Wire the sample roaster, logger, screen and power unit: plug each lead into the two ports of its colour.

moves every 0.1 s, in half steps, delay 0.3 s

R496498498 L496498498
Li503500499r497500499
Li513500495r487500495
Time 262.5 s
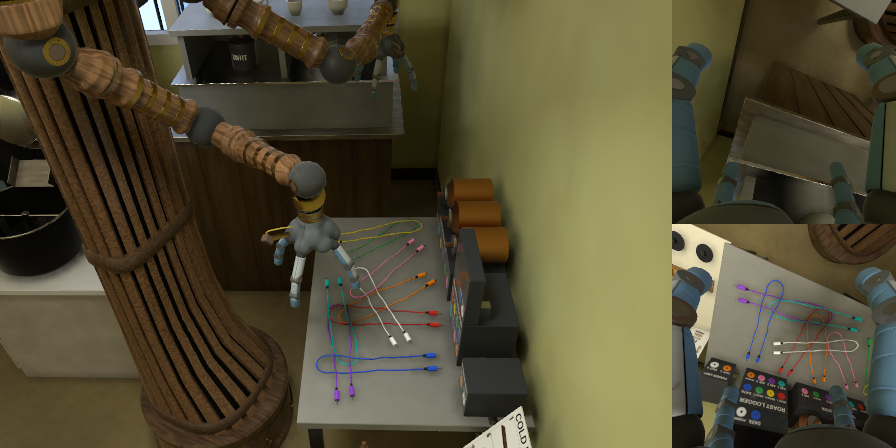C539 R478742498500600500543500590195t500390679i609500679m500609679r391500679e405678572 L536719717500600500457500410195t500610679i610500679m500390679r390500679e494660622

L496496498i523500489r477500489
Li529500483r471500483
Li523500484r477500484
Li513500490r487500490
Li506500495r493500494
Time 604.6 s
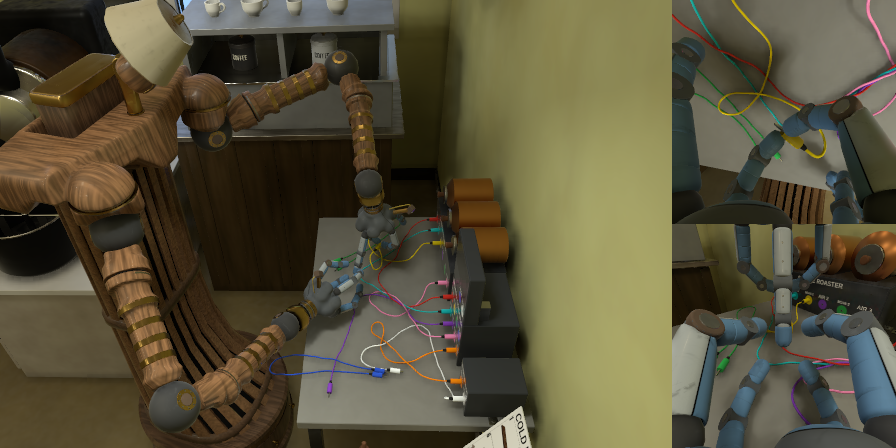C539 R501803556568505573549571450060t500460679i540500679m500540679r461500679e402764420 L525796582514598516574500433006t500512662i616500677m500487662r373500673e496679661

R536484542t500505500i495500500m500495500r506500500
R533486540t500505500i495500500m500495500r505500500
R531488535t500505500i494500500m500495500r505500500
R525488528t500505500i494500500m500494500r506500500
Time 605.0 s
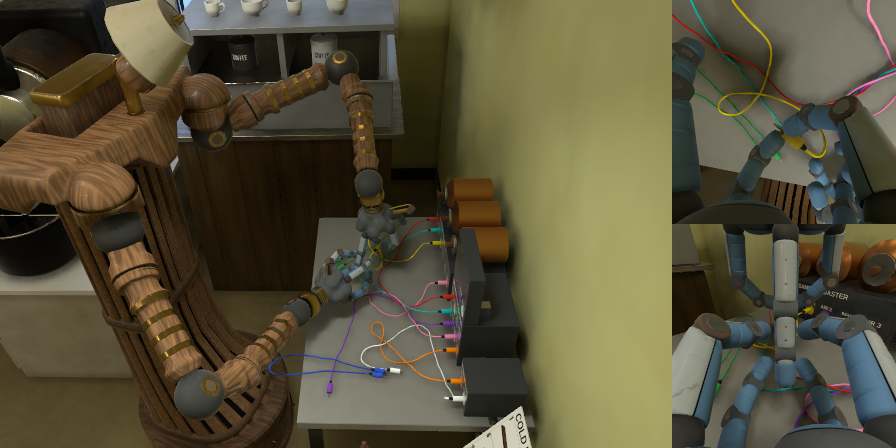C539 R510800565568505573549570449048t500467679i534500679m500534679r468500679e414764427 L525796582514598516574500433006t500512662i616500677m500487662r373500673e496679661

R519490521t500505500i494500500m501494500r505500500
R511492516t500505500i494500500m500494500r506500500
R508494512t500505500i494500500m500493500r506500500
R506496507t500505500i494500500m500493499r506500500
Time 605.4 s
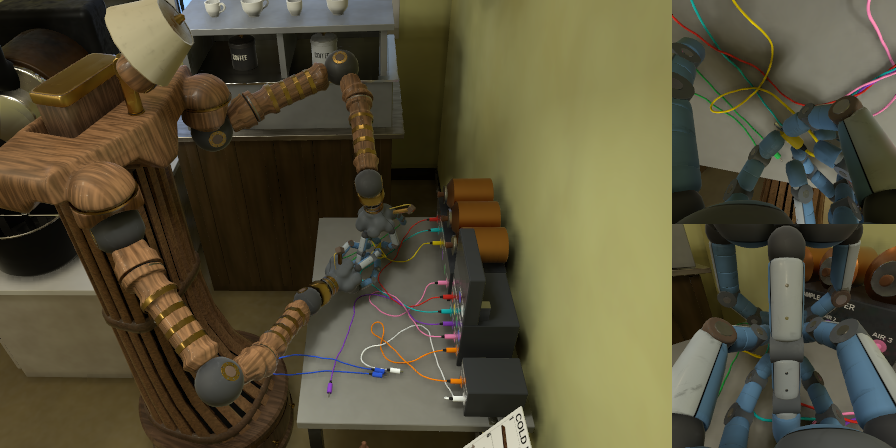C539 R517798573568505573549570449037t500473679i528500679m500529679r474500679e424762434 L525796582514598515574500433006t500512662i616500677m500487662r373500673e496679662

R503496503t500505500i494500500m500493499r506500500
Rt500505500i494500499m500493499r506500499
Rt500505499i493500499m500494499r506500499
Rt500500499i494500499m500494499r506500499
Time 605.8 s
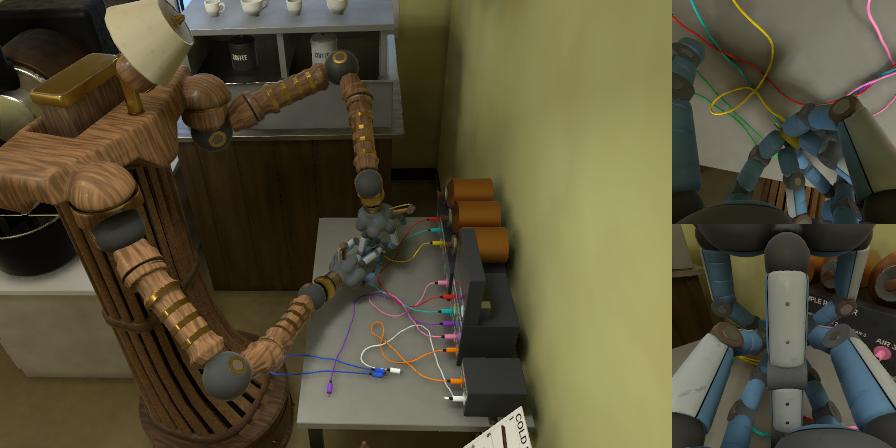C539 R519797576568505573549570449024t500479679i521500680m500523680r481500679e427761436 L525796582514598515574500433006t500512662i616500677m500487662r373500673e496679662

Ri499500499m500494499r506500499
Rm500494499r501500499
Rm500493499
Rm500493499
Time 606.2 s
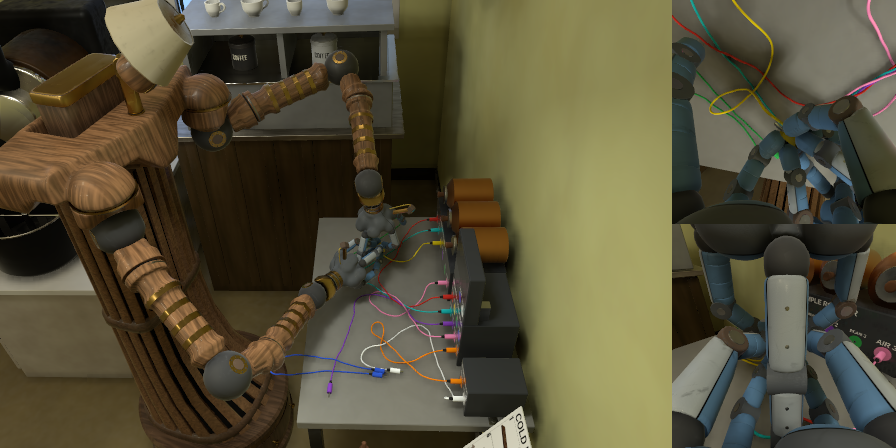C539 R520797576568505573549570449015t500483679i516500680m500517679r486500680e428761436 L525796582514598515574500433006t500512662i616500677m500487662r373500673e496679662

Rm500493499
Rm500492499
Rm500490500
Rm500490499
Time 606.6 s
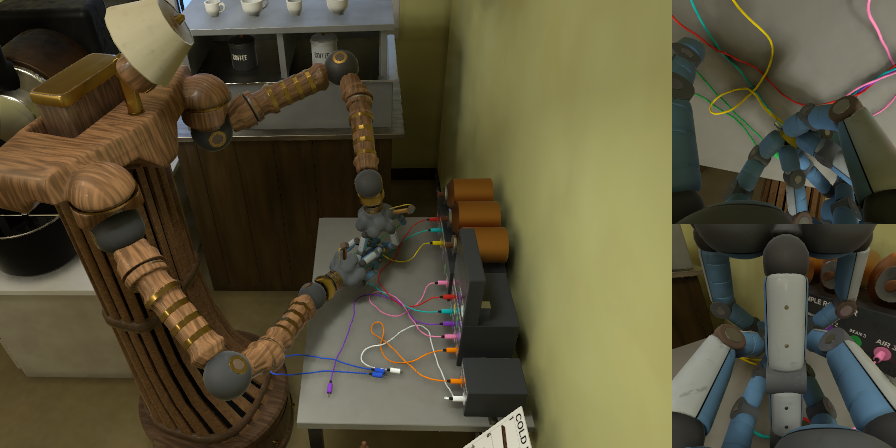C539 R520797576569505573549570449012t500481679i517500679m500513680r485498679e428761436 L525796582514598515574500433006t500512662i616500677m500487662r373500673e496679662

Rt500506497i490500495m500486491r510501495
Rt500512493i482500490m500478483r519501489
Rt500516491i477500486m500473478r523501485
Rm498473481r521500487
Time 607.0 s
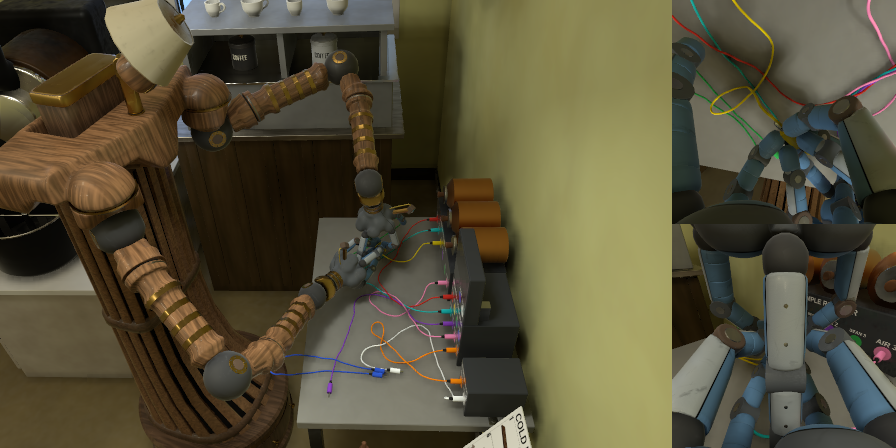C539 R520797576569505573549570449011t500480679i517500679m500511684r485499679e428761436 L525796582514598515574500433006t500512662i616500677m501487663r373500673e496679662

Lt500487489m500521483
Rt500509496i485498492m498480488r514499493 Lt500500499m500501500r499500500
Rm498480487 Lt500501500m500499500
Lt500502500m500498500
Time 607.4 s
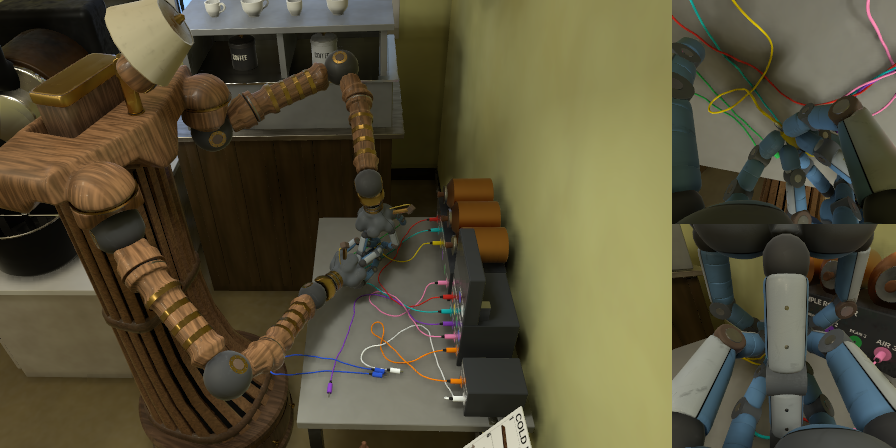C539 R520797576569505573549570449007t500483678i515502678m502510681r489501677e428761436 L525796582514598515574500433006t500512662i616500677m500487663r373500673e496679662

Rt500510495 Lt500502500m500498500r500500501
Lt500503500m500498500r500500501
Lt500507500i512500494m500493500r493500495
Li517500491r488500492
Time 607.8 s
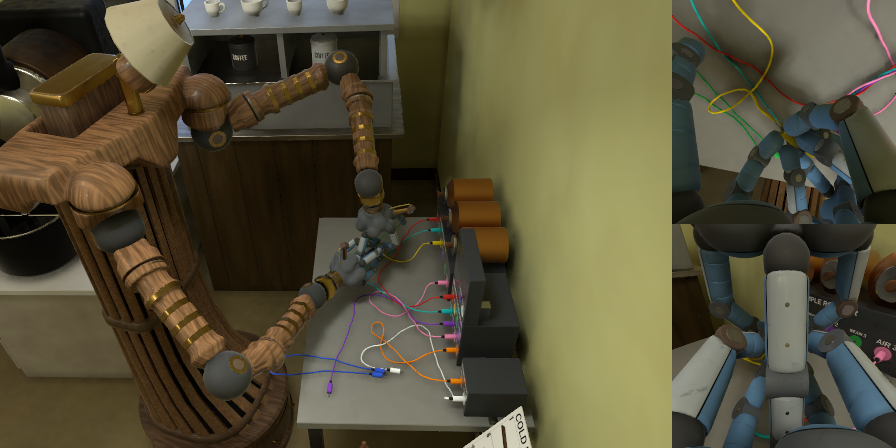C539 R520797576569505573549570449008t500483678i516501679m502511681r489501677e428761436 L525796582514598515574500433009t500514662i616500677m500485663r373500672e496679662

Li520500488m500496500r490500493
Li516500489r491500493
Li513500490r491500493
L496498498i509500493r491500492
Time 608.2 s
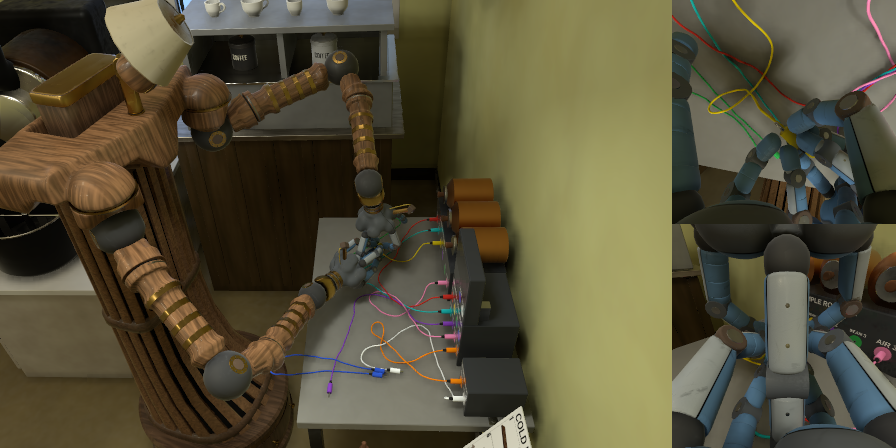C539 R520797576568505573549570449008t500483678i516501679m502511681r489501677e428761436 L525796582514598515574500433020t500520662i625500672m500480663r368500669e496679662

Rt500511494i483499490m498478486r515499491 L501496503r491500492
Rt500512493i481499489m498476484r517499490 L510494513i503500498
Rt500513492i479499487m498474482r519499488 L526484531r489500490
Rt500512493i481499489m498476484r517499490 L542470549r489499490e482486531
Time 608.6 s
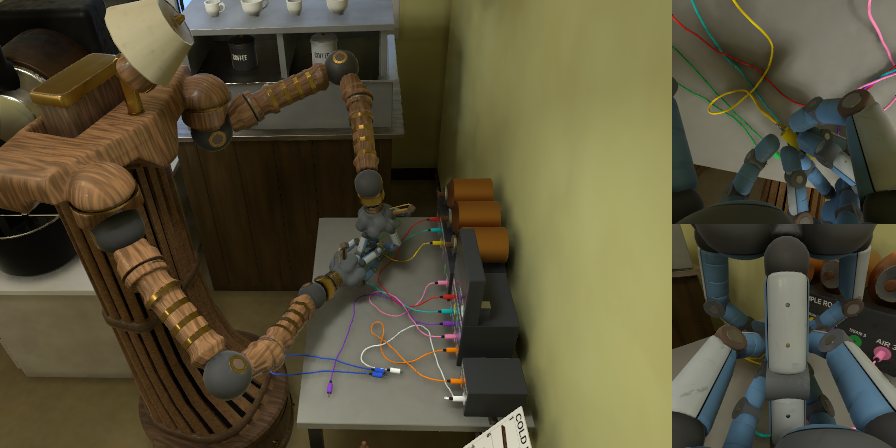C539 R520797576568505573549570449008t500483678i516501679m502511681r489501677e428760436 L525796582515598516574500433023t500521662i643500660m500479663r364500666e496679661

R500498496500502500500t500509495i484498491m497479487r514499492 L549452554r497500497e476474535
R503496482499506502500 L541428546i502500498r501500501e474484541
R510492461498514506500 L529410534r503500503e477502544
R521488437499524508500t500510495 L514400519499500502500r502500502e483516540
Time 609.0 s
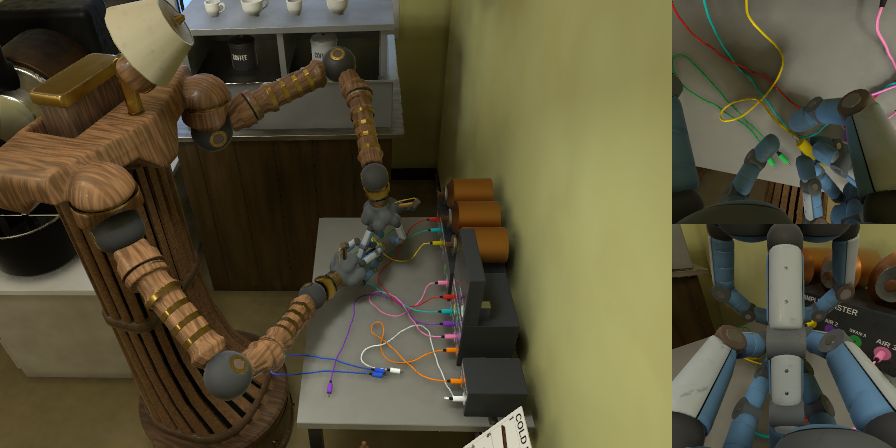C539 R520797576568505573549570449008t500483678i516502678m503511681r489501677e428761436 L531793588515598516574500433023t500521662i645500659m500479663r352500656e493677666

R528486421496530509500i483499490m498478486 L488422502498500504500e489510526
R532488411494534513500t500512493i481499489m498476484r517499490 L454468485495500507500e494506513
R535486408494536513500t500514493i479499488m497474483r519499489 L431512472492500508500
R535486408494536513500t500514492i478499487m497473482r520499488 L423546471492500509500
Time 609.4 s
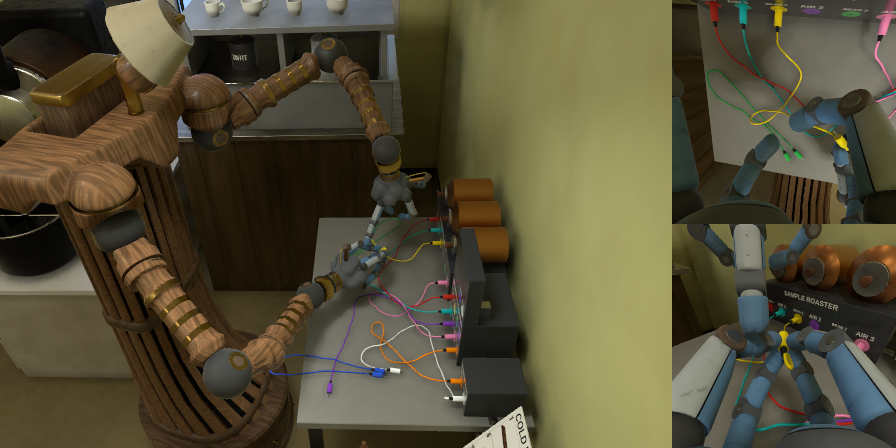C539 R523796568575509565541572443008t500483678i516501678m502511681r489501677e429754433 L538775596514598514574499432023t500521662i644500659m500479663r353500657e487675677

R535488408494536513500 L424564474491500511500
R535486408494538513500 L424568474489500510500e511552505
R539488410494538513500 L427566473490500509500e511546500
R544494412494536513500 L428562475492500509500
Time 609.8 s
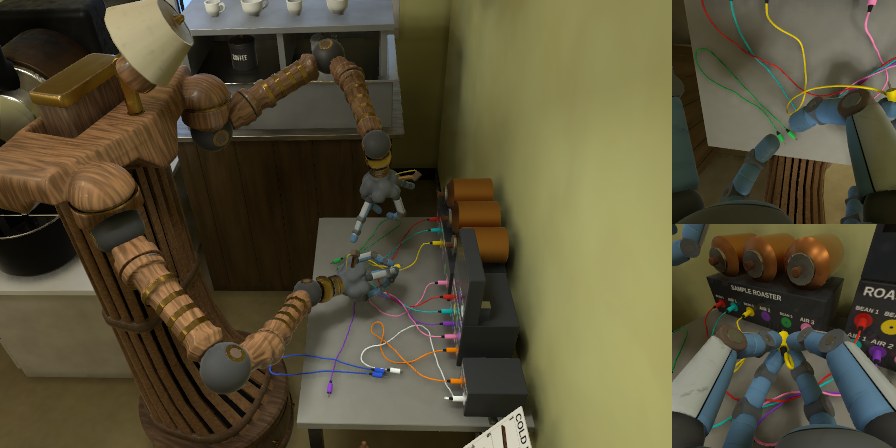C539 R531794548588518544518572433008t500483678i516502678m502511681r489501677e431742428 L526776592509599509574500432023t500521662i644500659m500479663r354500657e486679680

R552508425495536511500 L440550478492500508500
R560524447495534511500 L459534484
R554532471496528509500 L477518492
R538526488497520507500 L490506498
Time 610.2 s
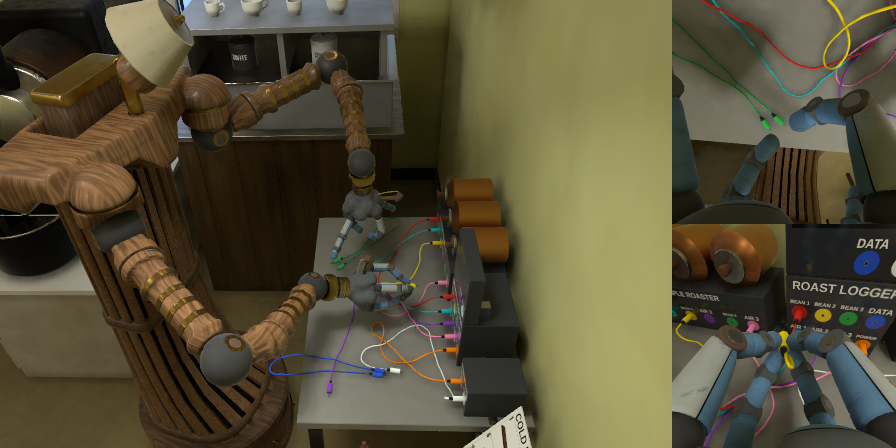C539 R541793528594529519493570429008t500483678i516502678m502511681r489501677e433733427 L510791586502600502574500432023t500521662i644500659m500479663r354500657e488689682

R519514497498512504500
hold
Rt500512493i481498489m498476484r517499490
Rt500509494i484498491m498479487r514499492
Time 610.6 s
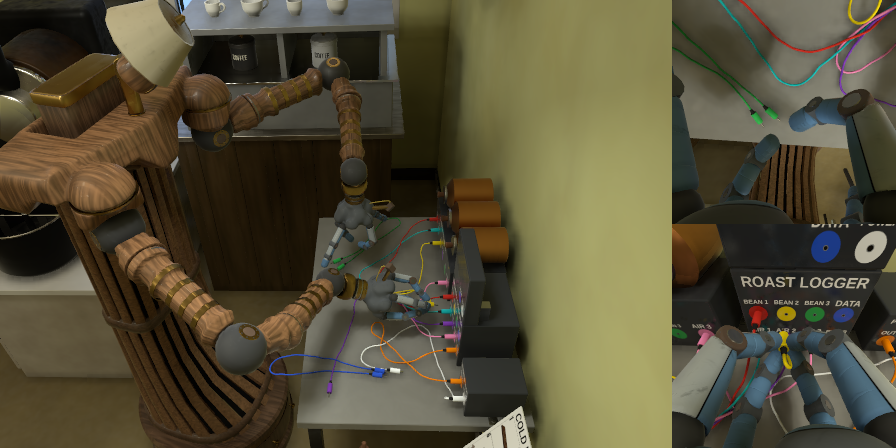C539 R552799519593536499474566430008t500483678i516502678m502511681r489501677e440734435 L505796584500600500574500432023t500521662i644500659m500479663r354500657e489693681

hold
R504500500499502502500t500510495
R515500500499504502500t500510495
R529498499500506504500
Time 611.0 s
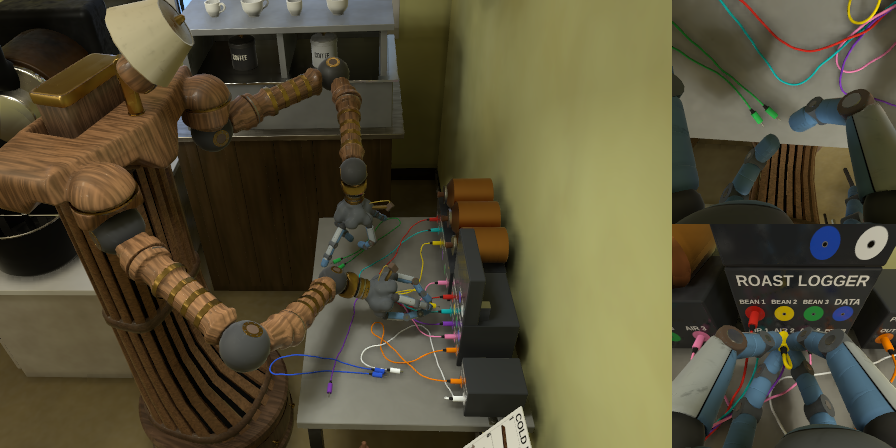C539 R553800519593536497472566430008t500483678i516502678m503511681r489501677e441735436 L504796584500600500574500432023t500521662i644500659m500479663r354500657e489693682

R538500497500508509500
R536502498501506507500t500511494i483499490m497478486
R525508498t500512493i481499489m497476484r517499490
R517510496t500511494i483499490m498478486r515499491
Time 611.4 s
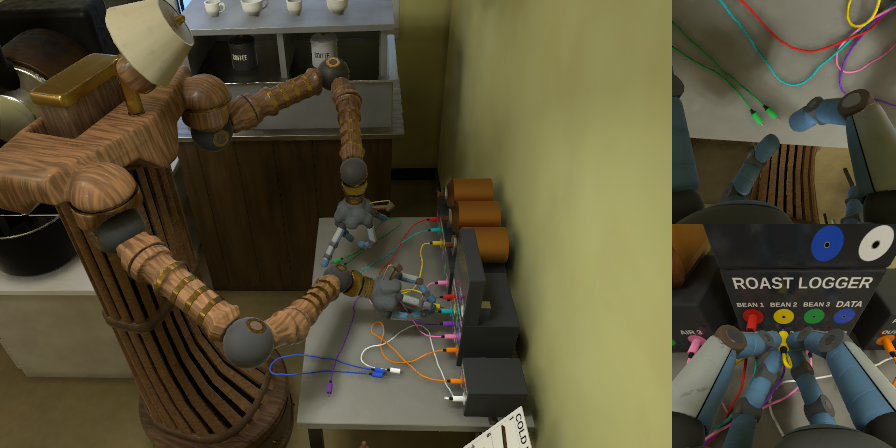C539 R556800519592538494469565431008t500483678i516501678m503511681r489501677e444734439 L504796584500600500574500432023t500521662i644500659m500479663r354500657e488693682

R512510497500500500500t500510495i484498491m498479487r514499492
R507508499
R510504498t500511494i482498490m497477486r516499491
R510504498t500513493i480499488m497475484r518499490
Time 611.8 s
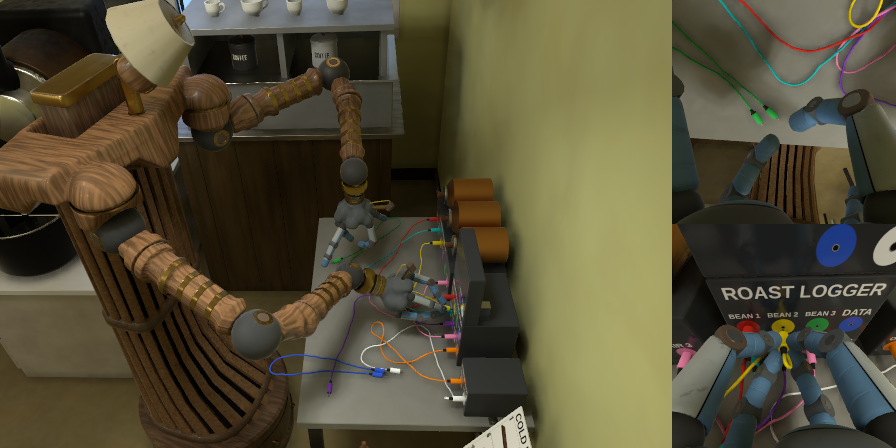C539 R563802519591541492465565432008t500483678i516502678m503511681r489501677e447734443 L505796584500600500574500432023t500521662i644500659m500479663r354500657e489693682

R512504497t500514492i478499487m497473482r520499488
R515504496
R518504495
R519506495
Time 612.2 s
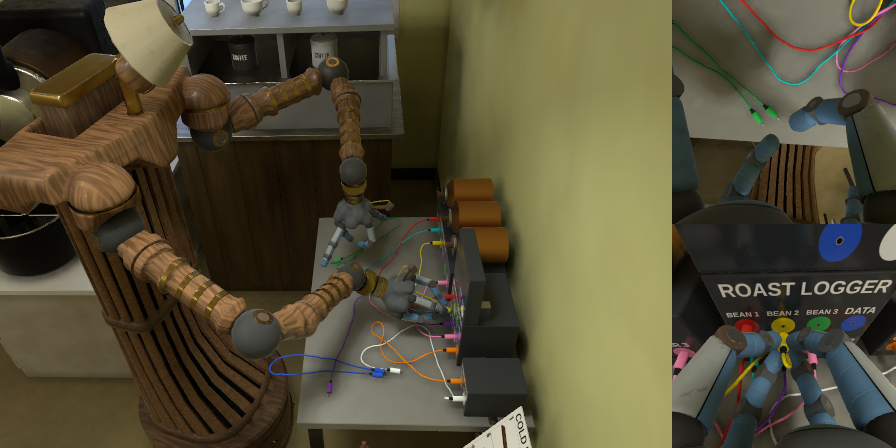C539 R564804519591542492464564432008t500483678i516501678m503511681r490501677e447735444 L504796584500600500574500432023t500521662i644500659m500479663r354500657e489693681

hold
hold
hold
R514502493
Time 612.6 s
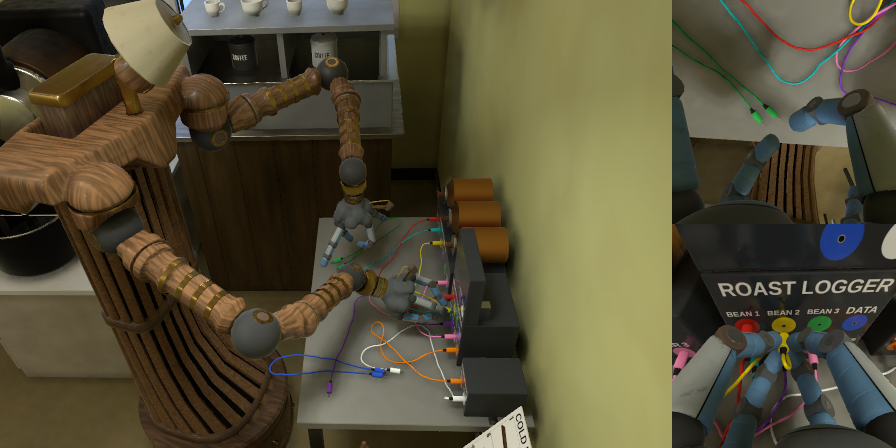C539 R564804519591541492465564432007t500483678i515502678m503510681r490501677e447735444 L504796584500600500574500432023t500521662i644500659m500479663r354500657e489693681

R509502493
R502502494
R495500496
R493490497
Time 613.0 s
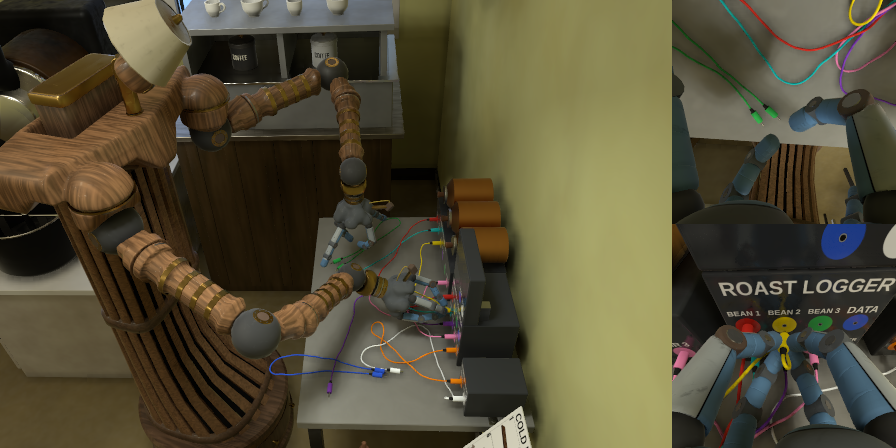C539 R564804519591541492465564432007t500483678i515502678m503510681r490501677e447735444 L504796584500600500574500432023t500521662i644500659m500479663r354500657e489694681

R494480498
R494480499t500513493i480498488m497475484r518499490
R494486499t500510495i484498492m497479488r513499493
R498494499
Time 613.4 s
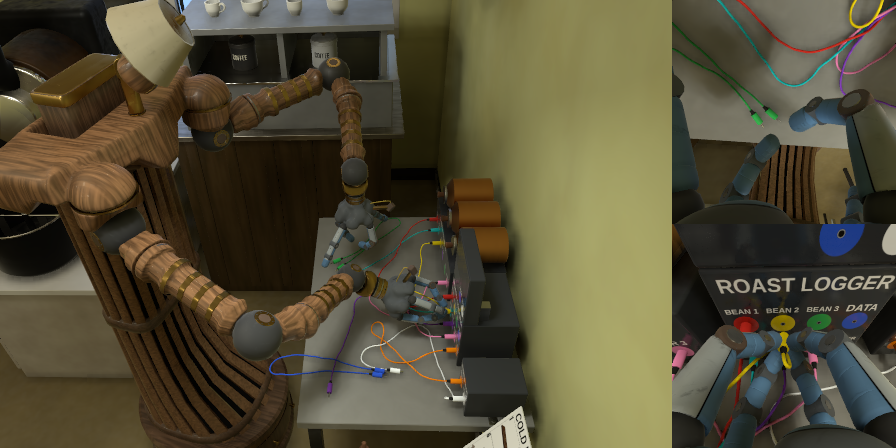C539 R564804519591542492464564432008t500483678i516502678m503510681r490501677e447735443 L505796584500600500574500432023t500521662i644500659m500479663r354500657e489693682

R503500497i484498491m497479487
R505504498r514499492
R505506498
R507504499t500512493i482498489m497477485r516499491
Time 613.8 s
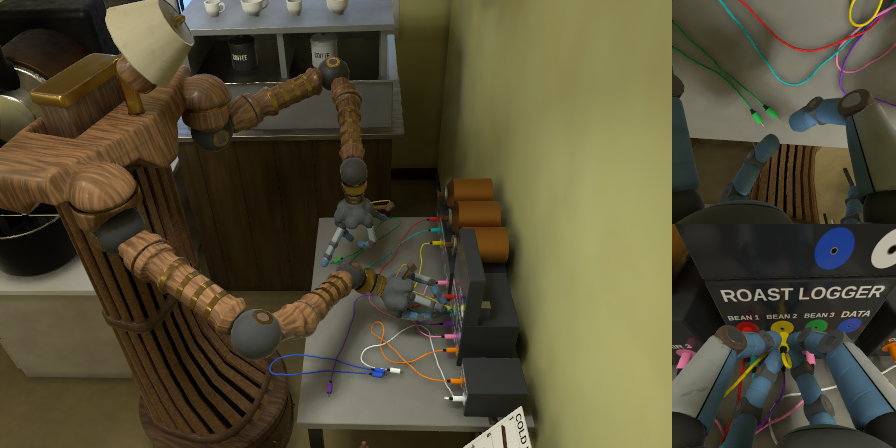C539 R563801519591541492465564432008t500483679i516502679m503511681r490501677e447733443 L504796584500600500574500432023t500521662i644500659m500479663r354500657e489693682

R508504497t500514492i479498487m497475483r518499489
R510504498t500515492i477498486m497473482r520499488
R512502497
R513502495
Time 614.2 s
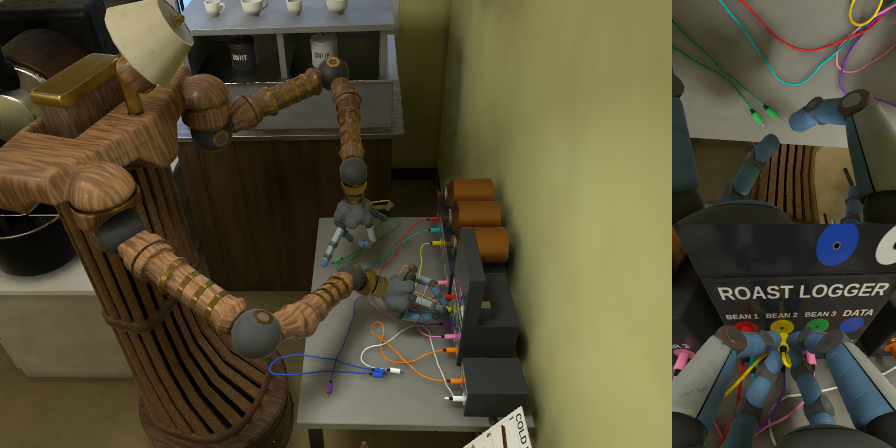C539 R564803519591542492464564432008t500482679i516502679m503510681r490501677e447734443 L504796584500600500574500432023t500521662i644500659m500479663r354500657e489693682

R511500496t500516491
R510500498
R510498498
hold
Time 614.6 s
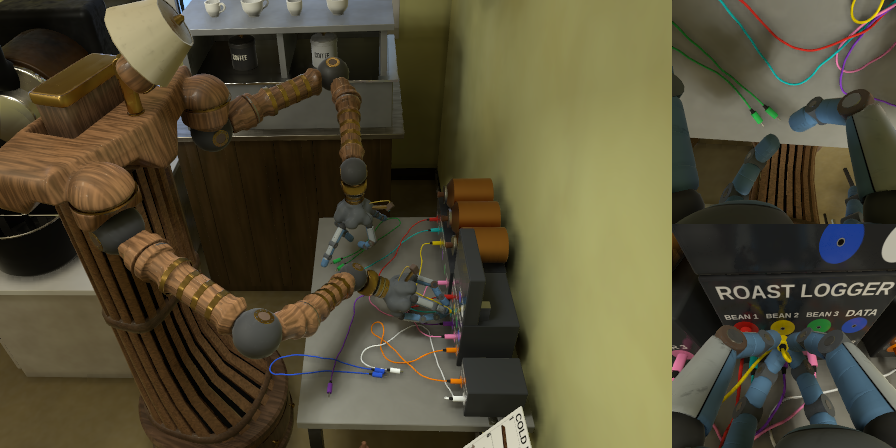C539 R565804519590542492464564432008t500482679i515502679m504510680r491501676e447734444 L504796584500600500574500432023t500521662i644500659m500479663r354500657e489693681

hold
R511502494t500526483i465498474m497460469r531499476
R512506492t500537471i451499454m497447447r545499457
R514506493t500539468i448499450m497445443r547499453
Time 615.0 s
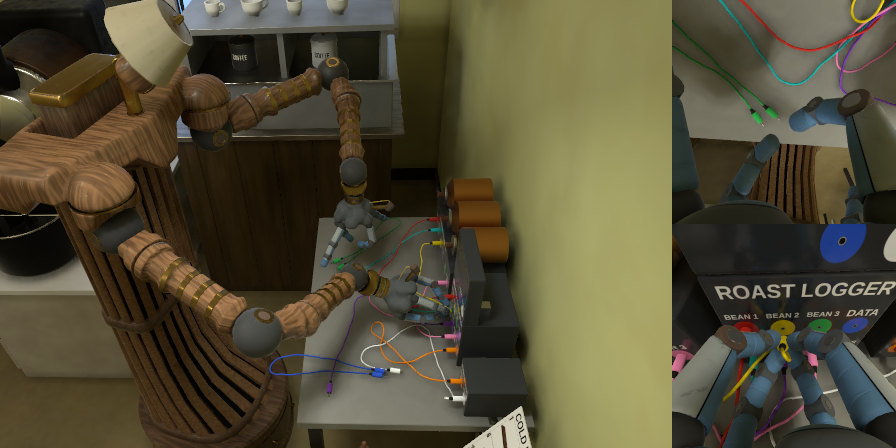C539 R565804519590542492464564432008t500481679i515502679m503510680r491501676e448734445 L504796584500600500574500432023t500521662i644500659m500479663r354500657e489693681

R518504495
R522500494t500539469
R527498494
R529496493
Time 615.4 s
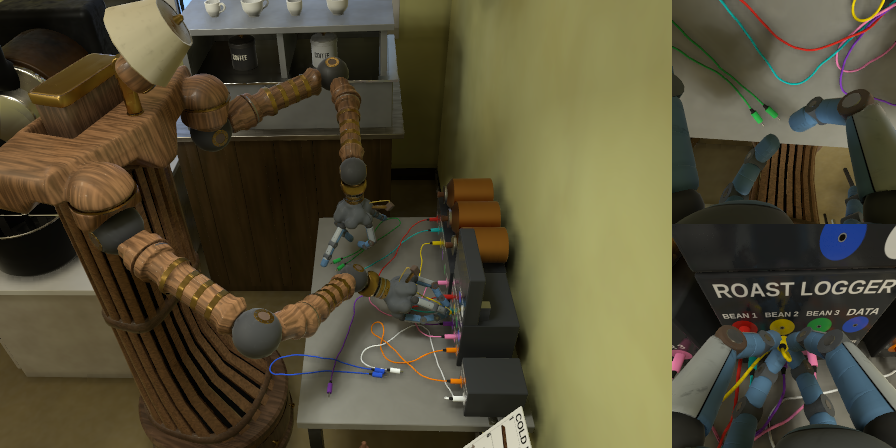C539 R565805519590542492464564432006t500482679i515501678m503509680r492501675e448735445 L504796584500600500574500432023t500521662i644500659m500479663r354500657e489693681

R531498494
R521498496t500534472m499449446r541502458
R523496492t500501500i495497498m498494497r497502503
Rt500515490i473497482m498472479r517503488
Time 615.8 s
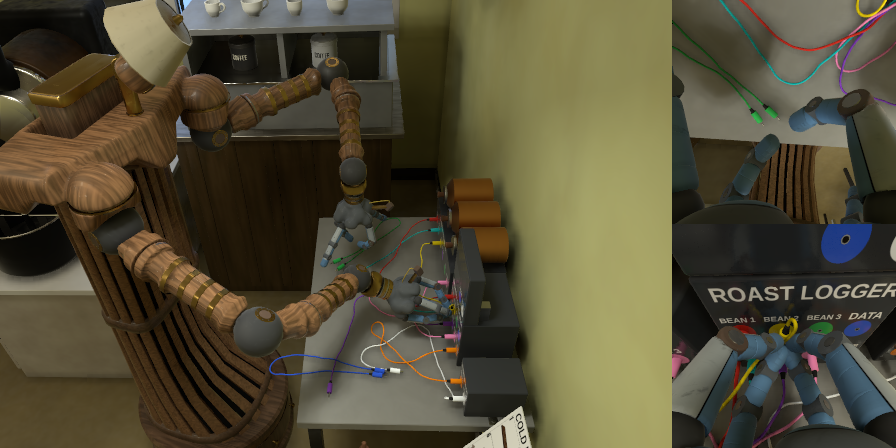C539 R568805518590543492464564432000t500486677i514503678m501505678r497498673e448735446 L504796584500600500574500432023t500521662i644500659m500479663r354500657e489693681

Rt500529478i456497462m498454457r534502469
R513496490t500535471i449497451m499447444r541503459
R502496490
R499494493
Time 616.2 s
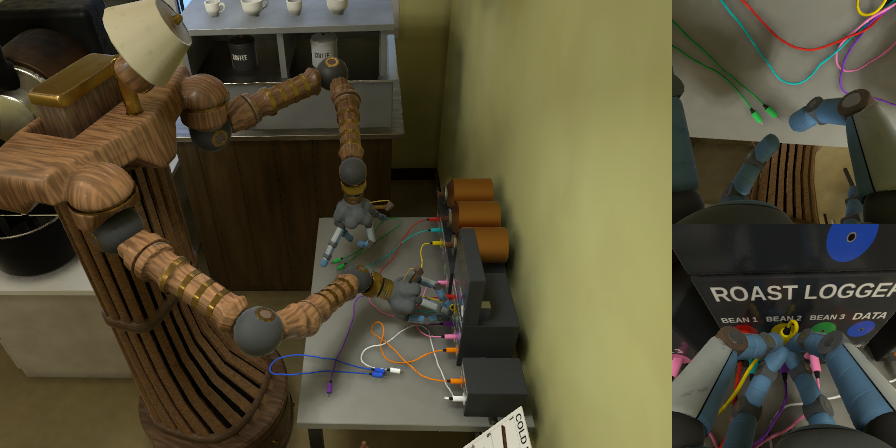C539 R568805519590542493465564432003t500485677i514503678m501508679r495497673e448735446 L504796584500600500574500432023t500521662i644500659m500479663r354500657e489693681

R498494495
R497496497i452496452
R499496497i457496456
hold
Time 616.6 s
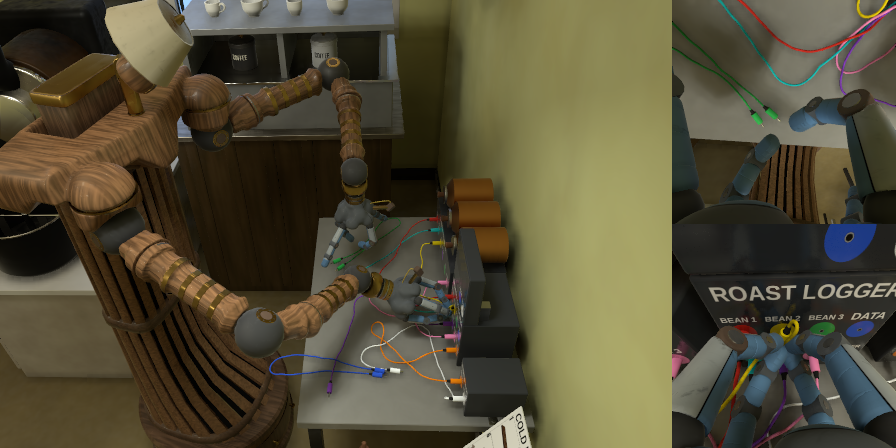C539 R568805519591542492465564432001t500486677i512504677m500507679r496497673e448735445 L505796584500600500574500432023t500521662i644500659m500479663r354500657e489693681

hold
R497498497i458496457
R494496498
R490496498
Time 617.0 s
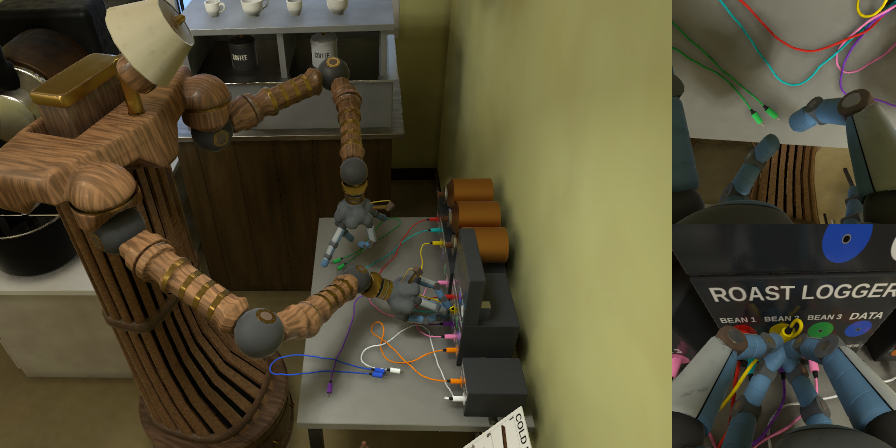C539 R567805518591541492465564432002t500485677i506504674m494508679r497496672e448735445 L505796584500600500574500432023t500521662i644500659m500479663r354500657e489693682

R486496498t500531477i463496465m506451453r535504468
R483498499t500526481i468496472m506456461r530504475
R482498501t500521486i475496480m506462470r524504483
R480496502i474496479r524504482
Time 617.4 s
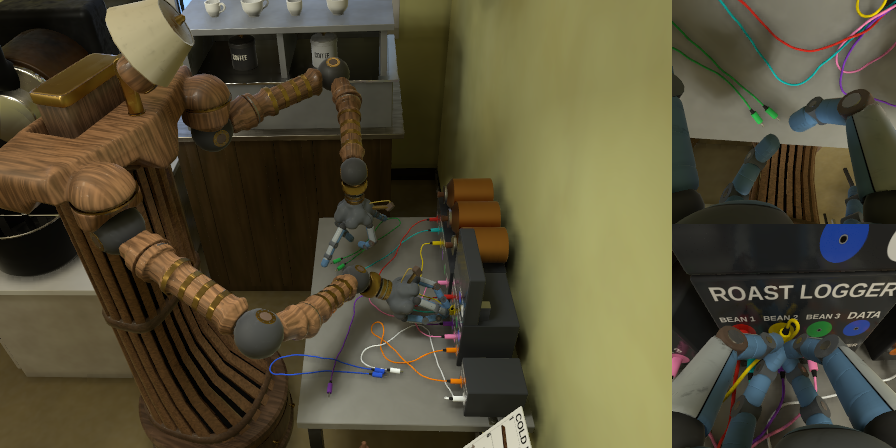C539 R567805518591541492465564432003t500485677i506504674m494508679r497496672e448735445 L505796584500600500574500432023t500521662i644500659m500479663r354500657e489693682

R476496500t500526482i469496474m506457463r528504477
R470496498t500529478i465496468m506453456r533504471
R463496499t500532475i461496463m506449450r536504466
R463496499t500535471i458496457m506446443r540504460
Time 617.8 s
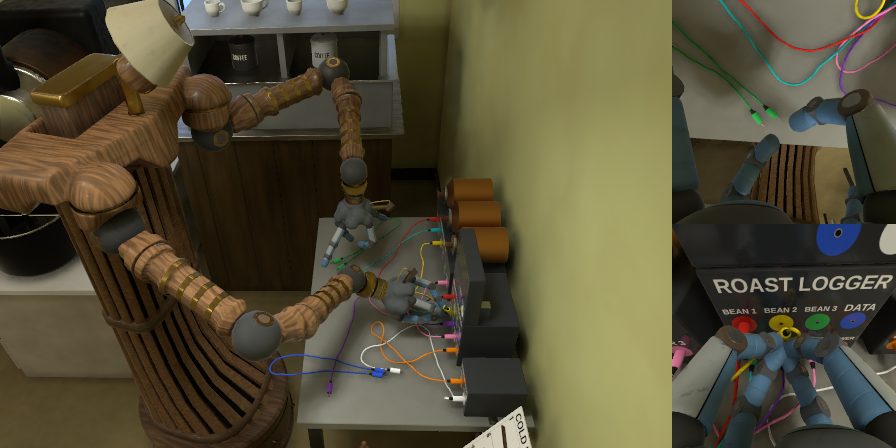C539 R563805519591541492465564432004t500485677i507504675m494508680r497496673e446735443 L504796584500600500574500432023t500521662i644500659m500479663r354500657e488693682

R466496503
R474496500t500533473i460496460m505448447r537505463
R483496499t500528479i466496469m505454457r532505472
Rt500522484i473496476m504460466r525506479
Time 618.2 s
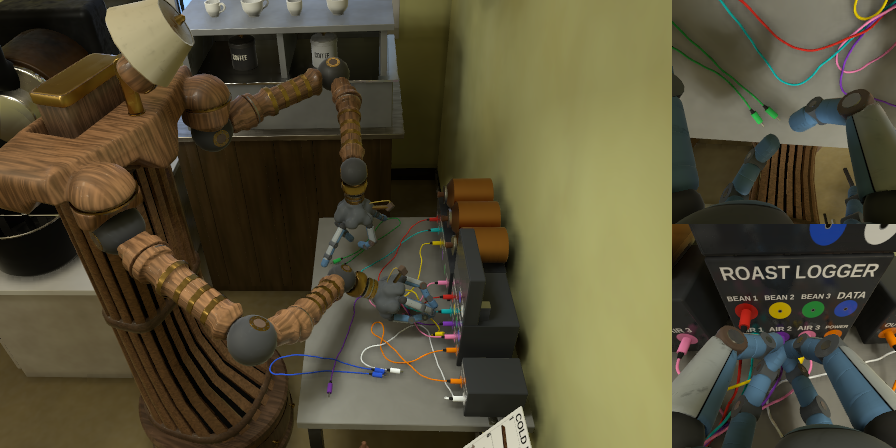C539 R556804519591541492465564432003t500485677i507504674m494508679r497496672e444735440 L504796584500600500574500432023t500521662i644500659m500479663r354500657e488693682

Rt500516488i480496483m504467474r518506486
Rt500511492i488497490m503475482r511507492
Rt500505496i496497496m503483489r502507498
R496498498t500499500i505497502m503493496r494508504
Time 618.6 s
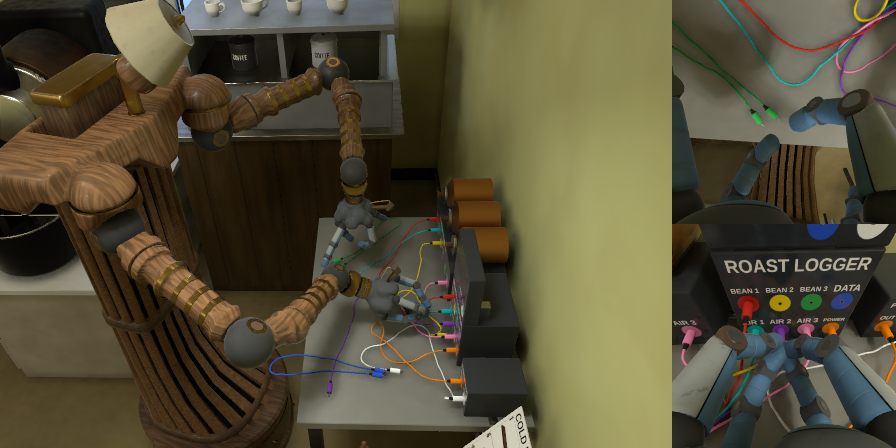C539 R553804519591541492465564432004t500485677i507504674m494508680r497496672e443735439 L504796584500600500574500432023t500521662i644500659m500479663r354500657e488693682

Rt500497501i507497503m503495497r491508505
hold
R495498496
Rt500515491i480499487m502472480r514506489
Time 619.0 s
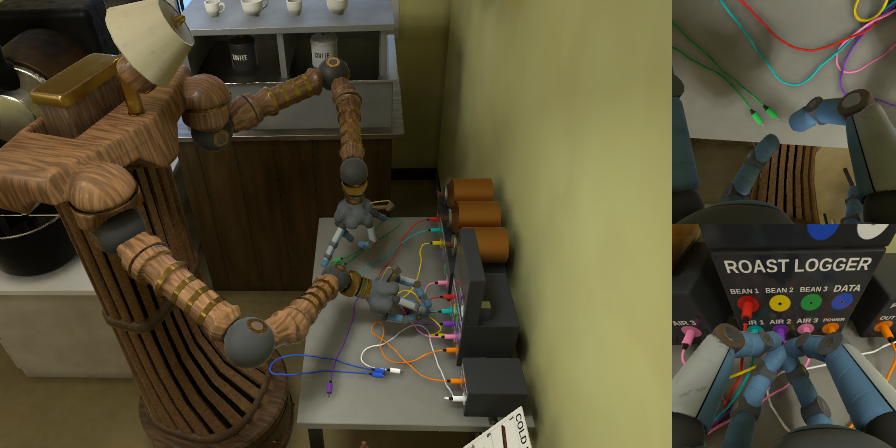C539 R553804519591541492465564432007t500482677i510504675m494509680r496496672e443735439 L505796584500600500574500432023t500521662i644500659m500479663r354500657e488693682

R496498498t500529480i461499468m500454459r535505469
Rt500534473i455500455m499448444r543505455
Rt500525481i464501467m500454455r536505465
Rt500519486i471501475m500461465r530504473
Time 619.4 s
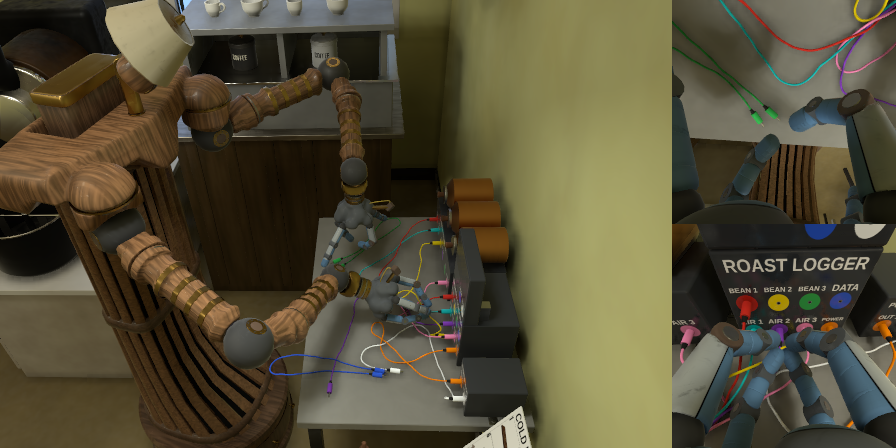C539 R552804518591541492465564432006t500483676i512501675m499509679r490499675e443735438 L505796584500600500574500432023t500521662i644500659m500479663r354500657e489693682

Rt500513490i478500482m501468473r523504481
Rt500508494i485500488m501475481r516503487
Rt500503498i493499495m502484489r508503494
Rt500497501i501499500m502493495r500503499
Rt500493503i508499504m502500500r493502503
hold
Rt500499501i503500501m501496498r497502501
